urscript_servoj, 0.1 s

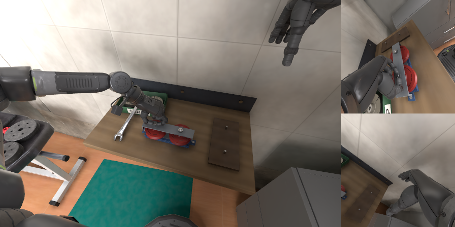R joints 116 37 -74 99 -99 100 -120, 473 -160 1264, 0 0 -100, 100 0 0, 96, tips 15 -12 123, 21 106 124, 4 106 125, -13 107 122, -28 104 102. L joints 100 55 -115 104 119 -42 -48, 432 159 941, 0 0 -100, -17 98 0, 5, tips 17 -33 106, 18 -61 108, 7 -45 63, -10 -43 56, -22 -42 51. Torso joints 322. Base. Head 14 46. Camera 82 -1 1415, 66 18 -73, 24 -97 -2
servoj([2.0233, 0.6393, -1.2911, 1.7291, -1.7284, 1.7523, -2.0986]) # right
rq_move(0) # right
set_thumb([0.015, -0.012, 0.123]) # right
set_index([0.021, 0.106, 0.124]) # right
set_middle([0.004, 0.106, 0.125]) # right
set_ring([-0.013, 0.107, 0.122]) # right
set_little([-0.028, 0.104, 0.102]) # right
servoj([1.7460, 0.9575, -1.9990, 1.8158, 2.0854, -0.7411, -0.8431]) # left
rq_move(242) # left
set_thumb([0.017, -0.033, 0.106]) # left
set_index([0.018, -0.061, 0.108]) # left
set_middle([0.007, -0.045, 0.063]) # left
set_ring([-0.010, -0.043, 0.056]) # left
set_little([-0.022, -0.042, 0.051]) # left
set_torso([0.322])
set_base([0.000, 0.000, 0.0000])
set_head([0.2445, 0.8016])

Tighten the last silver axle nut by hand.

servoj([2.0215, 0.6395, -1.2912, 1.7308, -1.7294, 1.7516, -2.0973]) # right
servoj([1.6223, 0.8485, -1.8386, 1.6117, 2.2412, -1.0947, -1.3565]) # left
rq_move(255) # left
set_thumb([0.018, -0.037, 0.104]) # left
set_index([0.019, -0.054, 0.105]) # left
set_little([-0.021, -0.042, 0.051]) # left
set_base([0.000, 0.000, 0.0002])
